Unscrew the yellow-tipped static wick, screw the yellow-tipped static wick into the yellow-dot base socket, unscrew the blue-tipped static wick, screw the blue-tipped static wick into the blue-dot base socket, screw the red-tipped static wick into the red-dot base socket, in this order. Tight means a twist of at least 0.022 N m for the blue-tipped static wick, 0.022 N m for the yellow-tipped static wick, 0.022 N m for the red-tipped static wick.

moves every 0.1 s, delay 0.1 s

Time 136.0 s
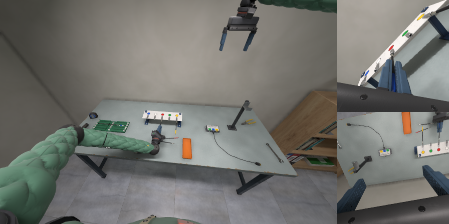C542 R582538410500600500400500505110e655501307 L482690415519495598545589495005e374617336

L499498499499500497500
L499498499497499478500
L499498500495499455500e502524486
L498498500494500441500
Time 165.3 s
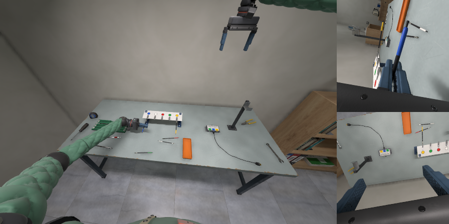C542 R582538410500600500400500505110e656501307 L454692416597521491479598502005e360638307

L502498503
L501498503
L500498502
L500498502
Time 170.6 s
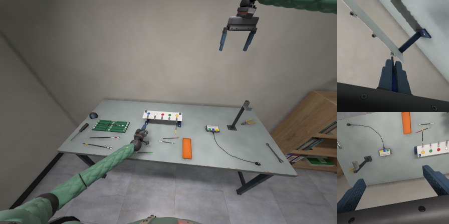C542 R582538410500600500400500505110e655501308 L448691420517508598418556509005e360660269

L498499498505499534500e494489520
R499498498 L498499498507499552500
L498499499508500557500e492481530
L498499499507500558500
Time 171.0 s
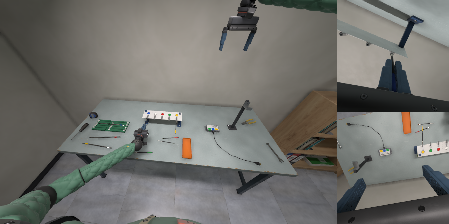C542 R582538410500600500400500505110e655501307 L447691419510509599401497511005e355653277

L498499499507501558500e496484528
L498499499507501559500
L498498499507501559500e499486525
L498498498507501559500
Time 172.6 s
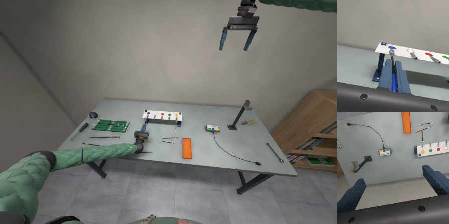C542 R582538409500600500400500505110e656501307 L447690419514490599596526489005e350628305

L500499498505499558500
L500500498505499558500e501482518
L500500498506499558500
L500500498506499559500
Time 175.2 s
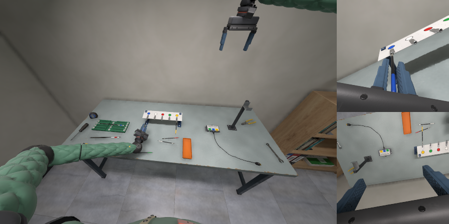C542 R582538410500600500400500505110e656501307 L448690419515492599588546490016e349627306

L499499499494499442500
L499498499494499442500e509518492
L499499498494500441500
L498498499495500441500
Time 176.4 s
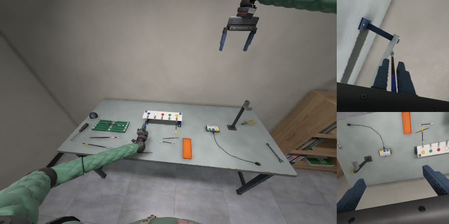C542 R582538410500600500400500505110e656501307 L447691419503504600456410505016e353645288

L500499499494500441500e508516483
L501500498494500442500
L501499499494500441500e511518482
L501500498494500441500
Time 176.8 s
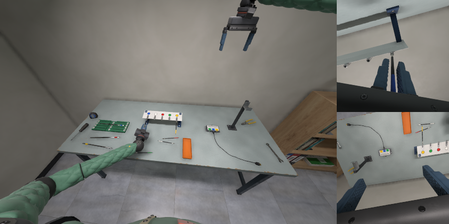C542 R582538410500600500400500505110e656501308 L447691420509509599404474511016e355652278

L501498499494500442500e517522479
L501499498495500446484
L500498499497500465500e515516487
hold
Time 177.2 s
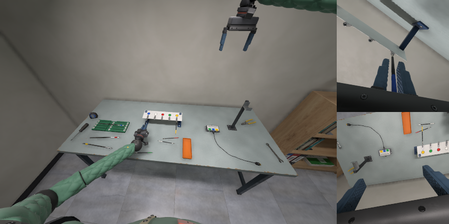C542 R582538410500600500400500505110e656501308 L448691419515508599414550510013e361660269

L499497500500500498500
L499498500501500504500
L499498500503500523500
L498498500505500545500e490482528
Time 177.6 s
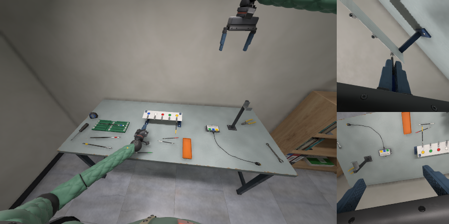C542 R582538410500600500400500505110e655501308 L448691419516508598416553510005e360660269

L498498500507500557500
L498497500507500560500e492479533
L499497500507500559500
L499497500507501559500e497483529
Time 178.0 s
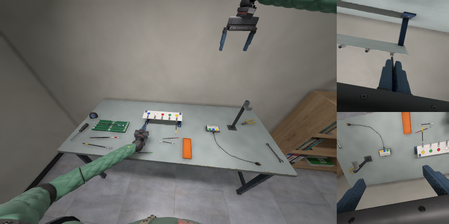C542 R582538410500600500400500505110e656501307 L447691419508509599404474510005e354650281

L499496500507501560500
L500496500506501560500e501486527
L500497500507500560500e502487526
L501497500507501561500
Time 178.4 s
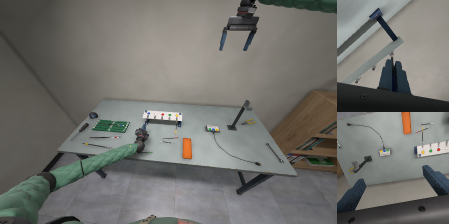C542 R582538410500600500400500505110e656501307 L447691419502504600457410505005e353644290

L501497500506501559500
L501497500506501559500e503487522
L502498500506501559500
L502498500506501560500e502485521
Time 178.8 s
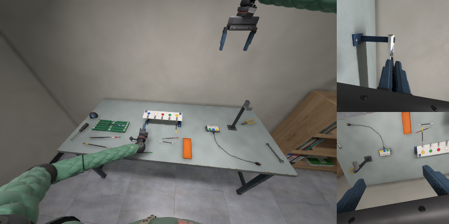C542 R582538410500600500400500505110e656501307 L447690419503496600539408495005e352638297

L502499500506500560500
L502499500505500561500e501485520
L502500500505500560500
L502500500505500559500e500483519
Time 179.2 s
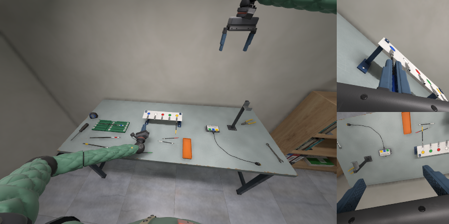C542 R582538410500600500400500505110e656501308 L447689419508491599594469490005e351632303

L502501500505500560500
L501501500505500560500
L501501500506500560500e501483518
L500501500505500559500
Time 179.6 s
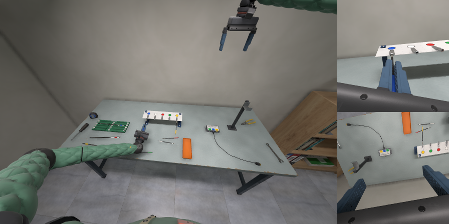C542 R582538410500600500400500505110e656501308 L448690419516492598586550491005e349624309

L500501500505500559500e502481519
L500501500506500558500
L499501500506500556500
L499501500506500556511e505482519
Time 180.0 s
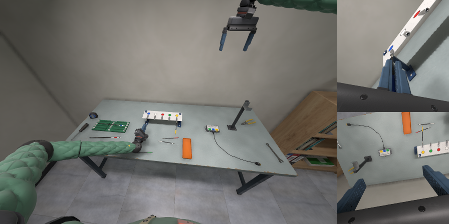C542 R582538410500600500400500505110e655501307 L448690419520498598520598498005e348616314

L498500500504500538500
L499499500502500519500
hold
L500498499
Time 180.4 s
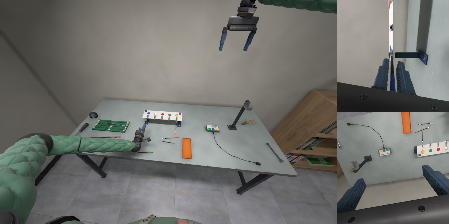C542 R582538410500600500400500505110e656501307 L448691419520502598476597503016e348613317

hold
hold
hold
L500498499498499477500
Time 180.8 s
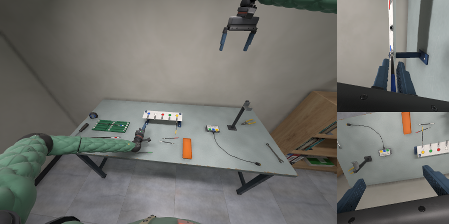C542 R582538410500600500400500505110e656501307 L448691419520502598476597503016e349613317

L500498499495499454500e504519491
L499499498494500443500
L499497499494500442500e505521489
L499498498494500441500
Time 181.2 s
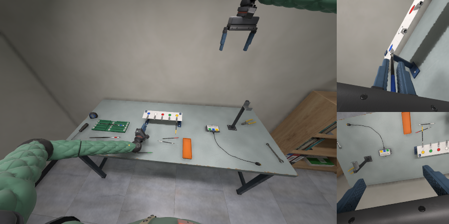C542 R582538410500600500400500505110e656501307 L448690419518496598546589495016e348620311

L499497499495500440500e508521490
L499498498495500440500
L499497499494500440500
L499499499494500439500e509521490
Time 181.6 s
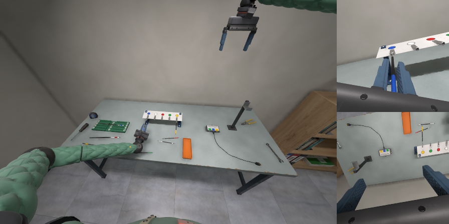C542 R582538410500600500400500505110e656501307 L448690419513492599597523489016e350628305

L498498499494500439500
L499499499494500440500e509518491
L498500499494499441500
L499499499494499439500e509518489
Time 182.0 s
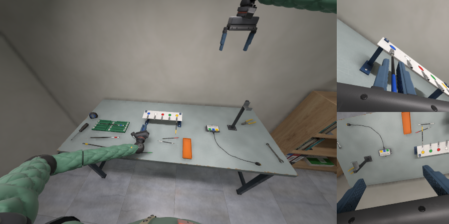C542 R582538410500600500400500505110e656501307 L447690420507493599585449490016e351633301

L499500498494500440500
L500499499494500439500e506516488
L500500499494500440500
L500500499494500439500e506515487
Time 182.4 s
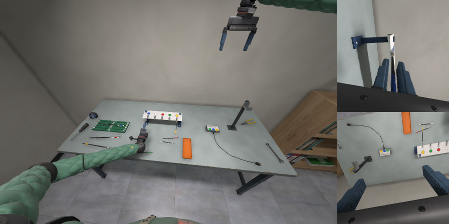C542 R582538410500600500400500505110e656501307 L447690420502499600516401498016e352640295

L499500498494500440500
L500500499494500440500e506514485
L500500499494500439500
L501499499494500440500e508516483
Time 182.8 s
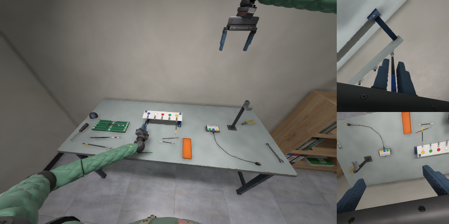C542 R582538410500600500400500505110e656501307 L447691420505506600428431508016e354647286

L501500498494500440500
L501499499494500440500e511519481
L501499498494500439500
L501497499494500439500e518524477
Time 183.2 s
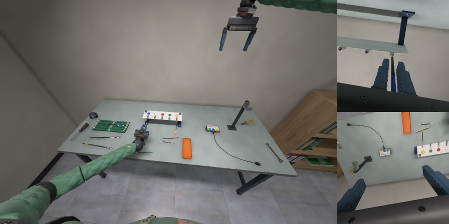C542 R582538410500600500400500505110e656501308 L447691420512508599401511511016e357654276

L501499498494500441484
L500498499496500459500
L500499498498500482500
Le504501505
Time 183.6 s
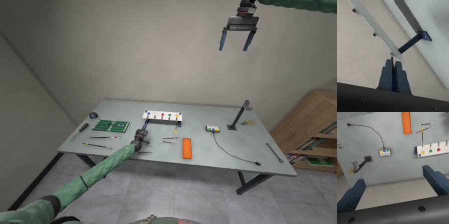C542 R582538410500600500400500505110e655501308 L448691420517507598424564508006e362662267

L499498500501500502500
L499498500503500520500
L498498500505500543500e488481528
L498498500506500557500e484475535
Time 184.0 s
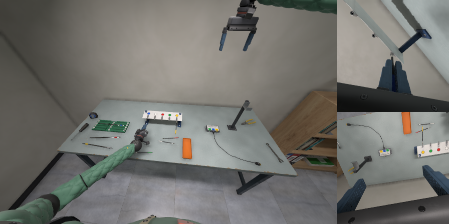C542 R582538410500600500400500505110e655501308 L448691419514509599409540510005e359658271

L498498500507500560500
L498498500507500562500e493480532
L499497500507501561500
L499497500507501560500e498483529
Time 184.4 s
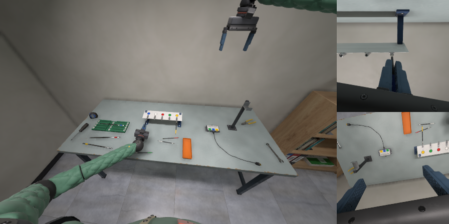C542 R582538410500600500400500505110e656501307 L447691419507508599410457510005e354649282

L499497500507500561500
L499497500507500562500e501486527
L500497500506501560500
L500497500506501560500e502487523
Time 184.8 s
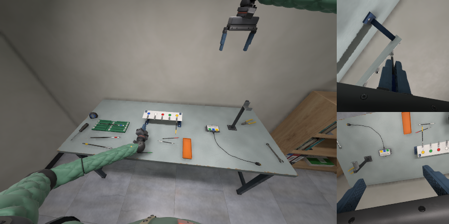C542 R582538410500600500400500505110e656501307 L447691419502503600464407504005e353644289

L501497499506501562500
L501498499506500561500e502486522
L501498499506501561500
L501498499506501560500
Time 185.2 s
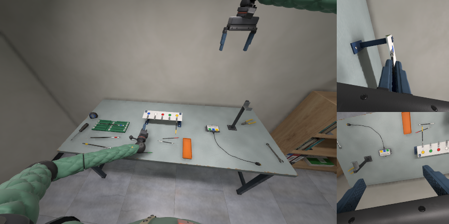C542 R582538410500600500400500505110e656501307 L447690419504495600557418493005e352637298

L502499499506500561500e502486520
L502499499505500560500
L502500500505500560500
L501500500506500561500e501483518
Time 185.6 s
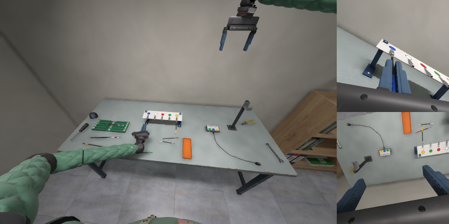C542 R582538410500600500400500505110e656501307 L447689419510490599599491489005e351631304

L501500500505500562500
L501500500505500560500e500481518
L501501500506500560500
L500501500506500560500e501482518
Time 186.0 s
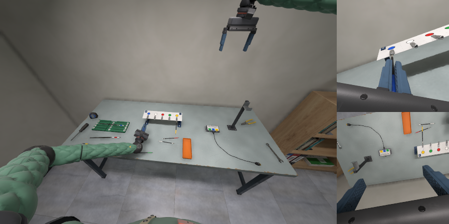C542 R582538410500600500400500505110e656501308 L448690419517493598570571492005e349623310

L500501500506499558500
L499501500505499557500e504482519
L499500500506500558511
L499500500504500544500
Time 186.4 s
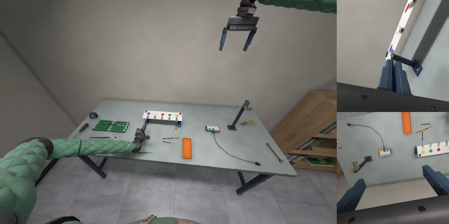C542 R582538410500600500400500505110e656501307 L448691419520500598495600501005e348614316

L499499500502500522500
hold
hold
L500498498
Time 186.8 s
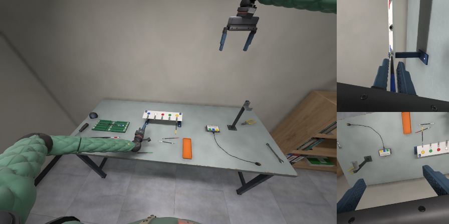C542 R582538410500600500400500505110e656501307 L448691419520502598476597502016e348612317

hold
L500499499
hold
hold
L500498499499499486500e505506502
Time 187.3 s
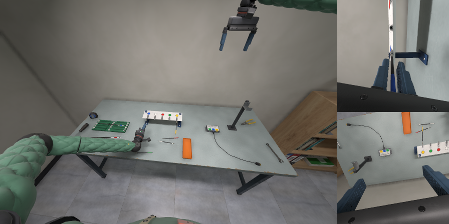C542 R582538410500600500400500505110e656501307 L448691419520502598476597502016e348613317

L500497499497499464500
L500497499495500448500
L499498498494500442500e505522488
L499498498494500441500
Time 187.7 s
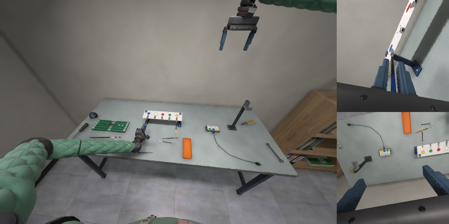C542 R582538410500600500400500505110e656501307 L448690419519498598529596497016e348617314

L499498499495500441500e508521491
L499498499494500439500
L499498499494500439500
L499498499494500439500e510521490
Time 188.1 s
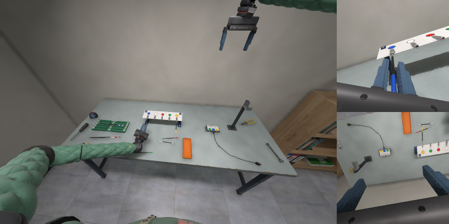C542 R582538410500600500400500505110e656501307 L448690420514492599594532489016e350627307

L499499499494500438500
L498498499494500439500e509519491
L498500498494499439500
L498498499494499439500e508518490
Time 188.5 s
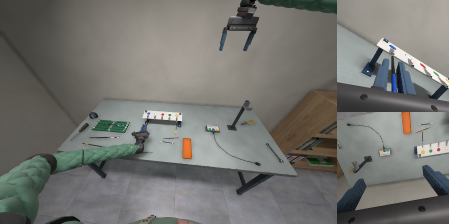C542 R582538410500600500400500505110e656501307 L447690420508492599590457490016e351632302

Re494498507 L499500499494500439500
L499500499494500439500
L500500499494500440500
L500500498494500439500e506517486
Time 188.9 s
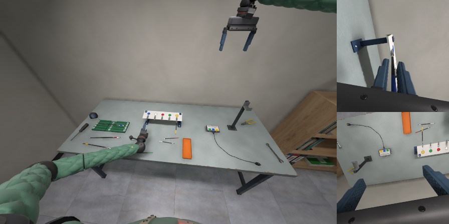C542 R582538410500600500400500505110e656501307 L447691420502499600515401498016e353641294

L500500499494500439500
L500500499494500439500e505514486
L500500499494500440500
L501499499494500439500e507516483
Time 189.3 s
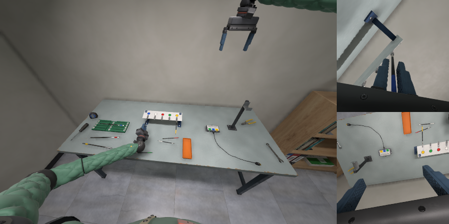C542 R582538410500600500400500505110e655501307 L447691420504505600442419506016e353645289

L501499498494500440500
L501498498494500439500e510519481
L501499498494500439500
L501498499494500439500e516523478
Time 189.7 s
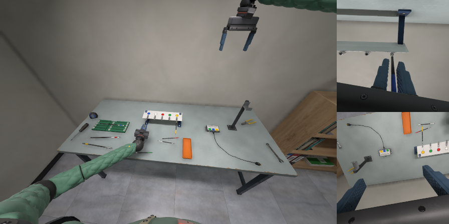C542 R582538410500600500400500505110e655501307 L447691420511509599401503511016e356653277

L501499499494500440500
L500498499495500450484e521522480
L500499498497500472500
hold
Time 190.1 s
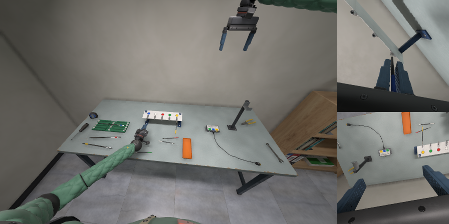C542 R582538410500600500400500505110e655501308 L448691420516507598424564508006e362661268

hold
L499499499502500511500
L499499499504500533500e491486523
L499499499505500552500
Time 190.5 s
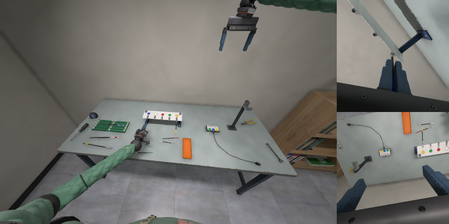C542 R582538410500600500400500505110e655501308 L448691420515508599413548509005e360659271

L498499500506500560500e487476534
L499499500507500562500
L498498499506500561500e495481531
L498498499506500560500
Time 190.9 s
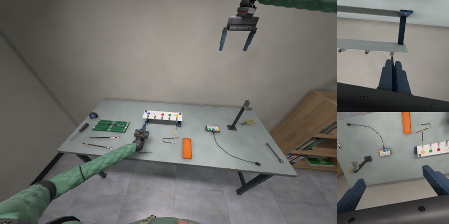C542 R582538410500600500400500505110e655501307 L447691420508508599404475510005e355652279

L498498499506501561500e499484528
L499498499506500560500
L499498499506500561500e502486525
L500497499506500561500
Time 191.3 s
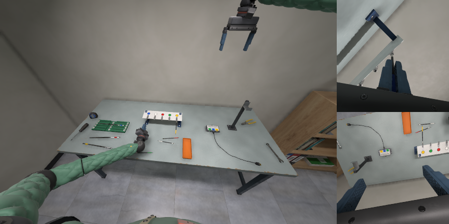C542 R582538410500600500400500505110e655501307 L447691420503503600457410504005e353645288

L500497499506500561500e502487523
L500498499506500561500
L500498499506500560500e502486521
L501498499506500560500
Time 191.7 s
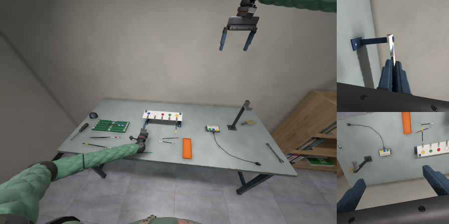C542 R582538410500600500400500505110e656501307 L447690419503495600550414494005e352637298

L501498499506500561500
L501498499506500561500e501486519
L501499499506500561500
L501499499506500560500e500483519
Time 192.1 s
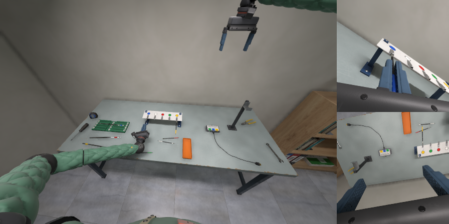C542 R582538410500600500400500505110e656501307 L447690420509491599598483489005e351631304

L501499499506500561500
L501500499506500560500e501482518
L501500499506500560500
L501500499506500560500
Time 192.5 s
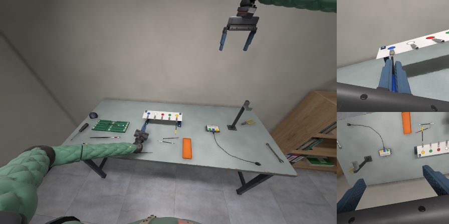C542 R582538410500600500400500505110e655501307 L448690419516492598582556491005e350625309

L500500499506499559500e502483518
L500500499506499558500
L500500499506500557500e505482519
L499500499505500550511
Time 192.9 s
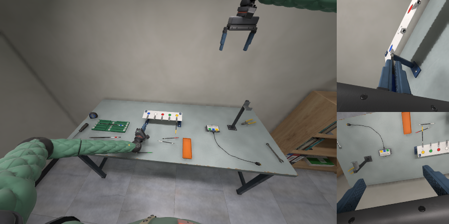C542 R582538410500600500400500505110e655501307 L448690419520499598503600500005e348615316

L499499499503500530500
hold
L500498500
L500498500500500500500
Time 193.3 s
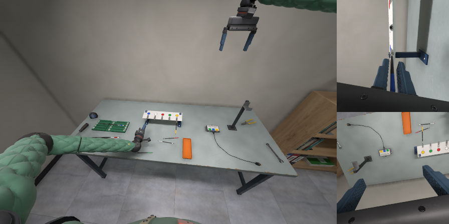C542 R582538410500600500400500505110e656501307 L448691419519502598476597503016e349612318

hold
hold
L501498499498500477500e504509498
L500497499496500454500
L499497498494500444500e504522489
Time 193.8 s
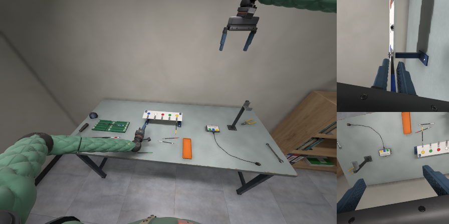C542 R582538410500600500400500505110e656501307 L448691420520501598488599501016e349613317

L499497498494500443500
L500497499494500441500e507522490
L499499499494500440500
L499498499494500440500e509522490
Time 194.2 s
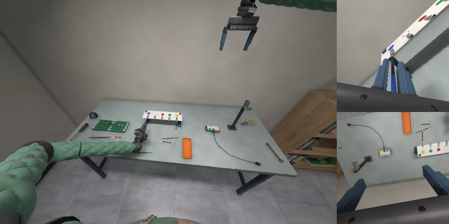C542 R582538410500600500400500505110e656501307 L448690420517494598571570492016e349623310

L499499498494500439500
L499498499494499440500e510520491
L498499499494499439500
L498498499494499440500e509519490
